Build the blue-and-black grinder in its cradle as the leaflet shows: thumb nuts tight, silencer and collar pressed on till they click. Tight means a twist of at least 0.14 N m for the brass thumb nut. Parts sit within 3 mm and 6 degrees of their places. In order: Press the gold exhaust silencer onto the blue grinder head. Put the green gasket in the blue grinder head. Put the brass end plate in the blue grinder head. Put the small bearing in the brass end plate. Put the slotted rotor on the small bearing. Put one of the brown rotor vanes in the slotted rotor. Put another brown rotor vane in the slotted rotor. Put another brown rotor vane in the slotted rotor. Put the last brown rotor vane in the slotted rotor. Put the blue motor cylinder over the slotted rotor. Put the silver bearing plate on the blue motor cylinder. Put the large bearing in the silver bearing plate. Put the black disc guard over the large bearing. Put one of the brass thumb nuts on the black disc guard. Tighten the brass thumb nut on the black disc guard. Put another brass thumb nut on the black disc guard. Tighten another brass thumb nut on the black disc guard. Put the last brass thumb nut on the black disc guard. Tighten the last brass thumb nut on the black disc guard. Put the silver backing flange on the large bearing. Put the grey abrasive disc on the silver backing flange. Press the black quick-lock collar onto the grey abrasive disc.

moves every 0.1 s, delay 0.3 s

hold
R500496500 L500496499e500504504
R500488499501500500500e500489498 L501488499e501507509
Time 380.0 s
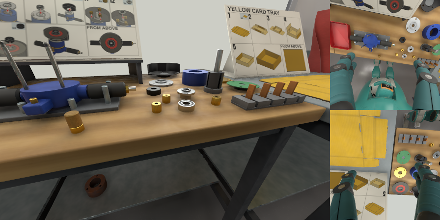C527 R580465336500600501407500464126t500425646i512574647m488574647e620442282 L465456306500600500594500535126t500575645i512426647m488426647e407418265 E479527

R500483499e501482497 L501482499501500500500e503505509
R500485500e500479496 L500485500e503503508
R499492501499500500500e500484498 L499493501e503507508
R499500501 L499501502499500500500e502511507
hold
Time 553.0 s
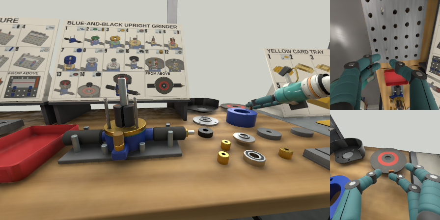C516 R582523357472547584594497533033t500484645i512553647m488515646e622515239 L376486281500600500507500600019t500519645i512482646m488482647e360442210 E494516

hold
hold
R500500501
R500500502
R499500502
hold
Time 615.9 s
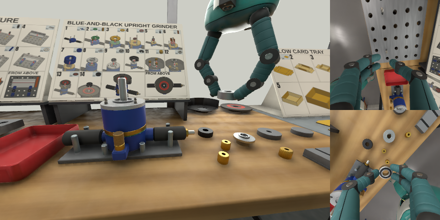C516 R523502298502600498570498428023t500479645i512519646m488520646e595455296 L376486281500600500507500600019t500519645i512482646m488482647e360442210 E494516

R465489505500535500500
R465490505500535500500
R465489506500535500500
R465489506501535500500e469485502
R465490505501534500500e468486501
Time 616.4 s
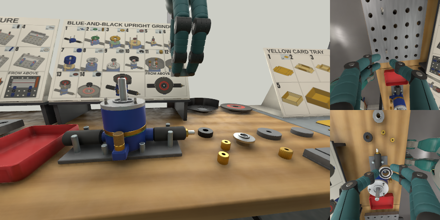C516 R501493301500600497505497400023t500479645i512519646m488520646e576448302 L376486281500600500507500600019t500519645i512482646m488482647e360442210 E494516

R465491505501534500500e467488499
R468495506500533500500e470490498
R478505504500523501500
R489516501500512501500
R496513500
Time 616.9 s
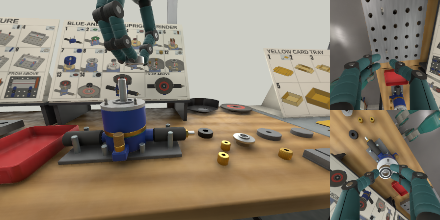C516 R482488305499600498444498417023t500479645i512519646m488520646e558441304 L376486281500600500507500600019t500519645i512482646m488482647e360442210 E494516

R498507500501501500500
hold
R500500500500500500500
hold
hold
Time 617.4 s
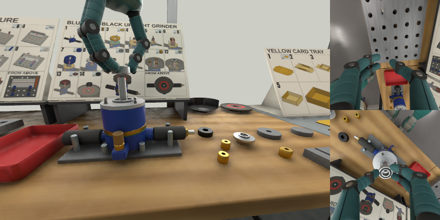C516 R477492306498600498430498428023t500479645i512519646m488520646e552442304 L376486281500600500507500600019t500519645i512482646m488482647e360442210 E494516

hold
R501504500500500502500
R501507500
R501507500500500502500
R500505500
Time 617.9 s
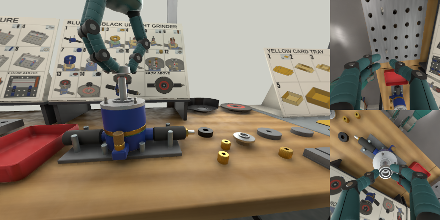C516 R477492306498600498430498428023t500479645i512519646m488520646e552442304 L376486281500600500507500600019t500519645i512482646m488482647e360442210 E494516

hold
R500501500
hold
hold
R500507500
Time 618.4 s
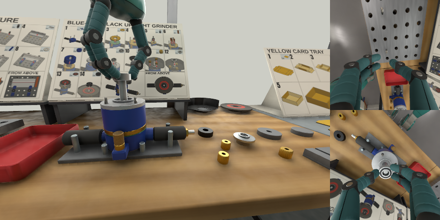C516 R478495306495600498430496428023t500479645i512519646m488521646e554444305 L376486281500600500507500600019t500519645i512482646m488482647e360442210 E494516

R500515500
R500517500
R500514500
R501509499
R500504500
R500501500
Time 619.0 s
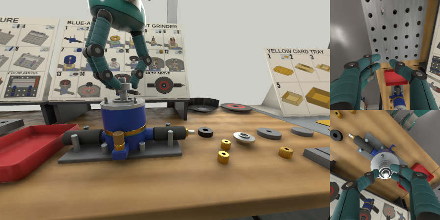C516 R478499306496600498430496428023t500479645i512519646m488521646e554447305 L376486281500600500507500600019t500519645i512482646m488482647e360442210 E494516

hold
hold
R500500500
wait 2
R500502500500500499500
R500504500
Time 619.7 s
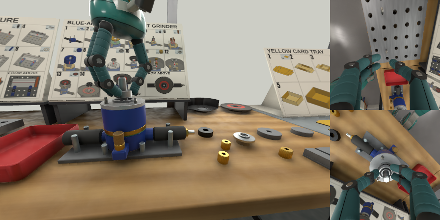C516 R478502306496600498430496428023t500479645i512519646m488521646e554448306 L376486281500600500507500600019t500519645i512482646m488482647e360442210 E494516

R500505500500500499500
R500505500500500499500
hold
hold
hold
Rt500507498i500496499m500494499
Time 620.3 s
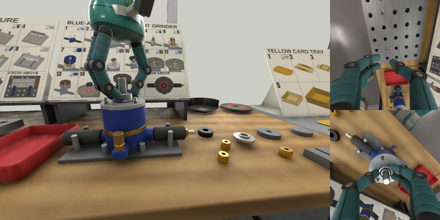C516 R477504306497600498430497428023t500479645i512519646m488520646e554449306 L376486281500600500507500600019t500519645i512482646m488482647e360442210 E494516

R500501500t500501500i500499500m500499500
Rt500499500i500502500m500502500
Rt500498500i500503500m500503500
Rt500497499i500504500m500504500
hold
hold
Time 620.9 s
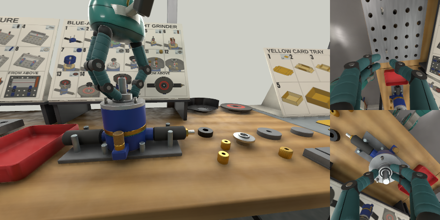C516 R477504306497600498430497428026t500477646i512519646m488521646e553449306 L376486281500600500507500600019t500519645i512482646m488482647e360442210 E494516

Rt500499500i500503500
R500499501m500501500
R500492501501500498500t500499501i500502501
R500487501502500497500
R500490500e496488497
Re500495499
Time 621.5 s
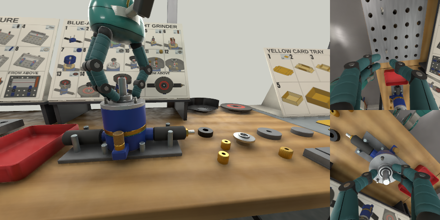C516 R477504306497600498430497428033t500474645i512524646m488525646e553449306 L376486281500600500507500600019t500519645i512482646m488482647e360442210 E494516

hold
hold
hold
hold
hold
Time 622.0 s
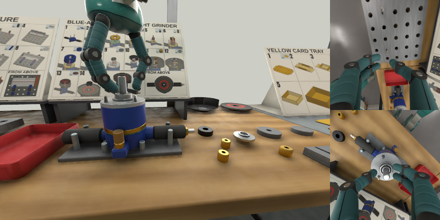C516 R478500306500600500430500428035t500473646i512525647m488525646e552445305 L376485281500600499507501600019t500519645i512482646m488482647e360442211 E494516

R500501500
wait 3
Rt500509500i500491500m500492500
Rt500502499i500498499m500499500
Rt500507498i500494498m500495499
Rt500505500i500494500m500496500
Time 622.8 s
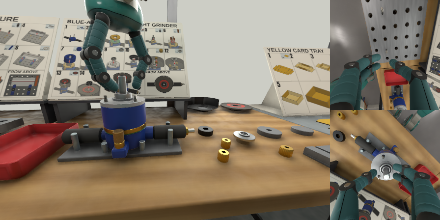C516 R478500306500600500430500428035t500474646i512525647m488525646e552445305 L376485281500600500507500600019t500519645i512482646m488482647e360442210 E494516

Rt500504501i500496501
Rt500503501i500497501
Rt500502500i500497500m500496500
Rt500505498i500495498m500497499
Rt500501500i500498500m500498500
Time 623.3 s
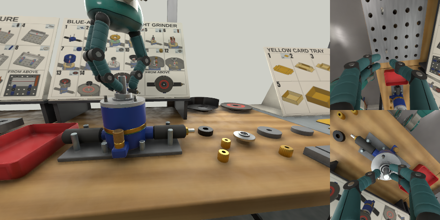C516 R478500306500600500430500428018t500482646i512517647m488518646e552445305 L376485281500600500507500600019t500519645i512482646m488482647e360442210 E494516

Rt500504499i500497499m500498499
Rt500507498i500495499m500495499
Rt500501500i500499500m500500501
Rt500497501i500502501m500500501
Rt500495502
hold
Rt500499500
hold
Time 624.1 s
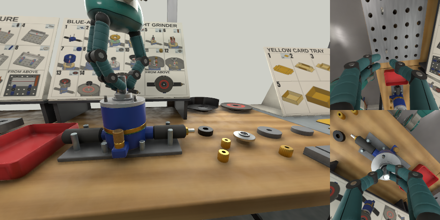C516 R478500306500600500430500428009t500487644i512512646m488514646e552445305 L376485281500600500507500600019t500519645i512482646m488482647e360442210 E494516

hold
R500502500
R500504500
R500505500
R500504500
R500504500
hold
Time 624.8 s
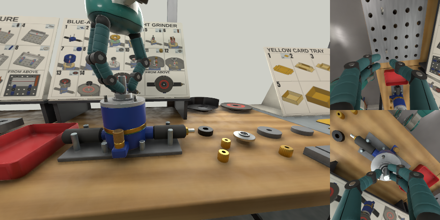C516 R478501306500600500430500428013t500484645i512514647m488515646e552445305 L376485281500600500507500600019t500519645i512482646m488482647e360442210 E494516

Ri500502501m500501501
Rm500502501
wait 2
Ri500503501
Rm500503501
hold
Rm500503502
Ri500503502
Ri500504502
Rm500503502
R501504500
hold
R501504501
Rm500504501
R500504501i500504501
Rm500503501
R499504500
Rm500503502
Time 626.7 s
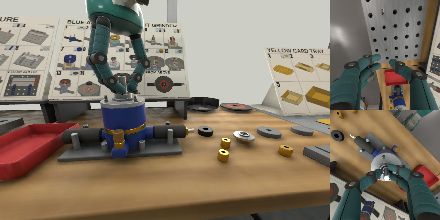C516 R478501306499600500430500428014t500484645i512515647m488515647e552446306 L376485281500600500507500600019t500519645i512482646m488482647e360442211 E494516

hold
R499504499
R500504499
Ri500503502
R501504500
R502504500
R501504501
hold
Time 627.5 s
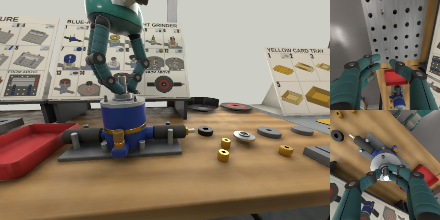C516 R477501306499600500430500428013t500484645i512515647m488514646e552446306 L376485281500600500507500600019t500519645i512482646m488482647e360442210 E494516

R500504501m500504501
Ri500502501
R500504500
hold
Ri500501500
hold
R500504500
Rm500503501
Ri500500501
R500502500
R500500500
hold
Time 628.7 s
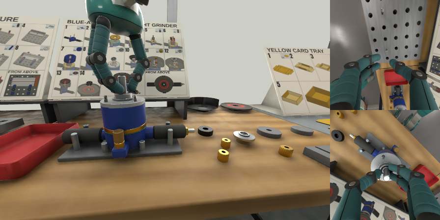C516 R478501306500600500430500428014t500484645i512516647m488515647e552446306 L376485281500600500507500600019t500519645i512482646m488482647e360442210 E494516

hold
Rt500495501i500505500m500506501
Rt500492500i500510499m500511500
Ri500511499m500511500
Rt500495500i500506500
Ri500501500m500500499
Rm500497499
Ri500498500
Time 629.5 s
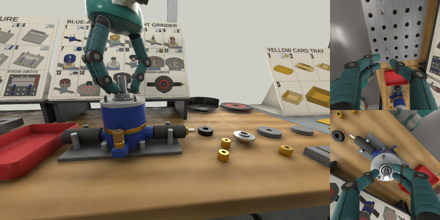C516 R478501306500600500430500428031t500477645i512524646m488526647e552446305 L376485281500600500507500600019t500519645i512482646m488482647e360442210 E494516

Rm500497500
hold
Rm500499500
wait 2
R500491500
R500482500
R500479500
R500481501
R500488500
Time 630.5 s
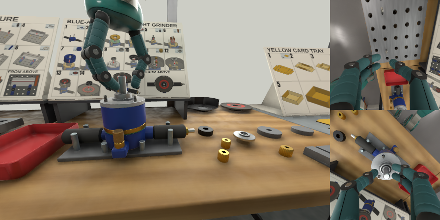C516 R478499306500600500430500428030t500476646i512523647m488523647e552445305 L376485281500600500507500600019t500519645i512482646m488482647e360442210 E494516

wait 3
Rt500496501i500504501m500504501
Rt500476503i500524503m500524503
Rt500448497i500553497m500550499
Rt500439489i500562490m500565488
Rt500445479i500552484m500552484
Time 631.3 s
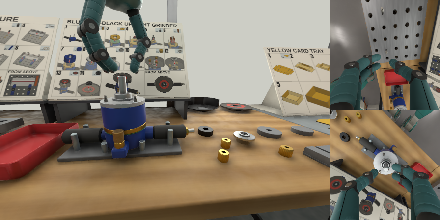C516 R478492306500600500430500428031t500475646i512523647m488523647e552441304 L376485281500600500507500600019t500519645i512482646m488482647e360442210 E494516

Rt500466480i500536481m500537481
Rt500482486m500519487
Rt500493494
hold
Rt500497497
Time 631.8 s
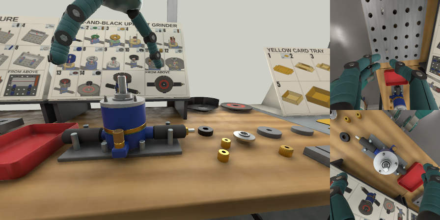C516 R478492306500600500430500428126t500405632i512592637m488592636e552441304 L376485281500600500507500600019t500519645i512482646m488482647e360442210 E494516

R504494503500501500500t500507506i500491505m500491505e504493498
R512484507500503500500t500512510i500487508m500487508
R524483514500505500500t500512510i500487508m500487508
R538494521500508500500t500513510i500488508m500488508
R547502526500511500500t500511508m500489508
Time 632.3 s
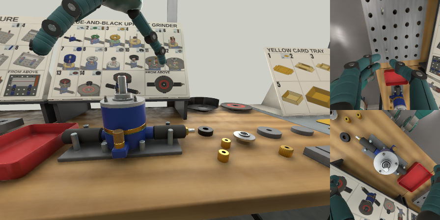C516 R478492306500600500430500428126t500398626i512602629m488602629e552440304 L376485281500600500507500600019t500519645i512482646m488482647e360441210 E494516

R549505527500511500500t500506504m500495504e543505495
R548505526500511499500t500504503i500495504m500495504e541503492
R547505526500511499500t500503501i500498501m500498501e537504491
R547506527500511500500t500508504i500494503m500493503e535506490
R547505528500511500500t500501501i500498501m500498501e531504489
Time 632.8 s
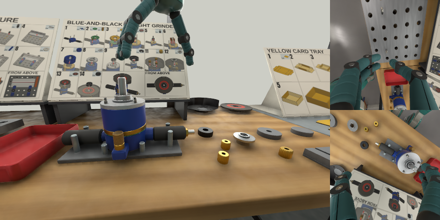C516 R499488317499600500419500441126t500417641i512584641m488583642e571441302 L376486281500600500507500600019t500519645i512482646m488482647e360442210 E494516

R546505530500511499500t500499500
R544505533500511499500
R541506536500511500500
R537506540501511500500
R529506545501511499500
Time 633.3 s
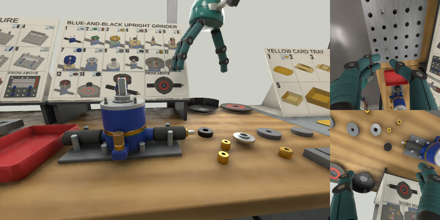C516 R525491332500600500409500459126t500420643i512580643m488579644e589444296 L376486281500600500507500600019t500519645i512482646m488482647e360442210 E494516

R517506550500511499500e478504512
R506508551501510500500e467503516
R498513549501508499500
R495522540501506499500
R495532528501504499500
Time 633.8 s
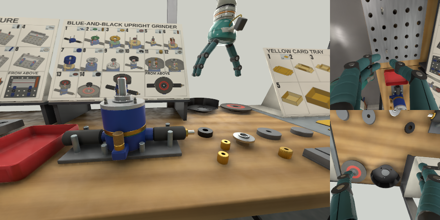C516 R543494355500600499402499479126t500419643i512580643m488580644e589447298 L376486281500600500507500600019t500519645i512482646m488482647e360442210 E494516

R496532517502503500500
R497529509
R498521503
R499511501
R500505501500500500500
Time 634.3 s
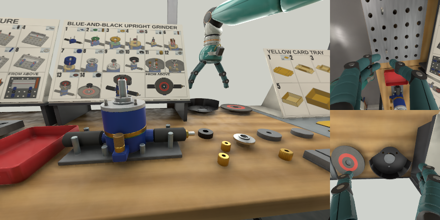C516 R543508373500600499400500490126t500419643i512580643m488580644e571456305 L376487281500600500507500600019t500519645i512482646m488482647e360442210 E494516

hold
hold
hold
hold
hold
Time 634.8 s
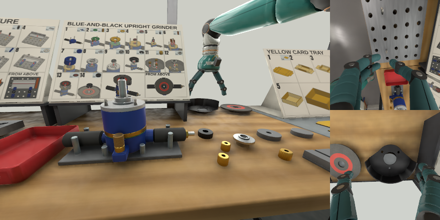C516 R543514374500600500400500490126t500419643i512580643m488580644e571459305 L376487281500600500507500600019t500519645i512482646m488482647e360442210 E494516

R499499500
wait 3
R495506499500504500500
R490514499500508500500
R492518499500507500500
R497518500
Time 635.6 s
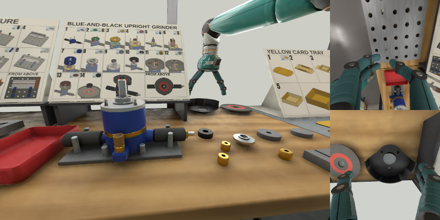C516 R542514374500600500400500490126t500419643i512580643m488580644e570459305 L376487281500600500507500600019t500519645i512482646m488482647e360442210 E494516

R500516500
R500512500
R500507500
hold
hold
